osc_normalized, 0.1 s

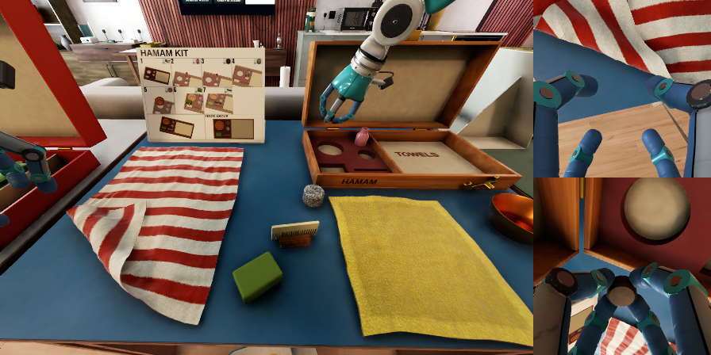R 570 -299 127, 35 16 -92, -67 74 -12, 18, tips 0 -17 123, 17 0 123, 0 14 123, -14 0 123. L 362 238 171, 0 -8 -100, 31 -95 8, 55, tips 0 34 123, 34 0 123, 0 -34 123, -34 0 123. Base. Head -14 42. Camera 157 -21 324, 72 -18 -67, -24 -97 0

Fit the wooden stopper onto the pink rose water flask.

[-0.088, -0.080, 0.045, -0.049, 0.143, -0.090, 0.95, 0.000, 0.000, 0.000, -0.006, 0.000, -0.006, 0.000, 0.000, 0.000, 0.000, 0.000, 0.000, -0.004, 0.019, -0.005, 0.032, 0.002, -0.001, 0.12, 0.000, 0.000, 0.000, 0.000, 0.000, 0.000, 0.000, 0.000, 0.000, 0.000, 0.000, 0.000, 0.000, 0.000, 0.000, 0.000, 0.000]
